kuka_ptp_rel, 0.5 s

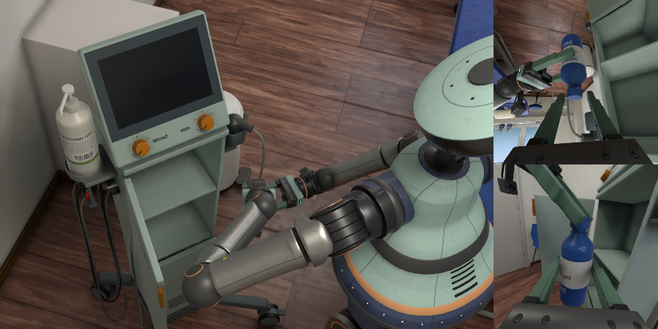R joints 42 -3 -102 36 23 47 -152, 409 184 849, 14 99 -3, 99 -14 0, 53. L joints 28 67 -67 129 14 -42 54, 409 179 931, 64 -35 -68, 48 88 -1, 44. Torso joints 448. Camera -437 805 2414, 49 -35 -80, -51 -86 5

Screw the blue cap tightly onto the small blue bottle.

R: PTP_REL {A1 0.00, A2 0.04, A3 0.01, A4 0.10, A5 0.00, A6 -0.06, A7 -0.04}
R: GRIP(47.8)
L: PTP_REL {A1 15.14, A2 -8.44, A3 -1.82, A4 -4.66, A5 28.90, A6 -22.26, A7 -13.62}
